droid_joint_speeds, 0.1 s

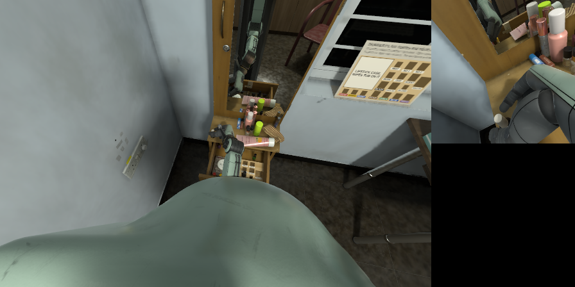R joints -4 2 94 24 -50 50, 639 164 197, 22 79 -58, 85 -44 -28, 18, tips 19 30 149, 20 82 150, 8 52 89, -14 48 79. Torso joints 591. Base. Camera 96 16 1005, 50 13 -86, 25 -97 0

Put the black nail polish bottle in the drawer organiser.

[-0.37, 0.26, 0.17, -1.14, -0.89, 0.61, 0.84, 0.000, 0.000, 0.000, 0.000, 0.000, 0.000, 0.000, 0.000, 0.000, 0.000, 0.000, 0.000, 0.000, 0.000, 0.000, 0.00]
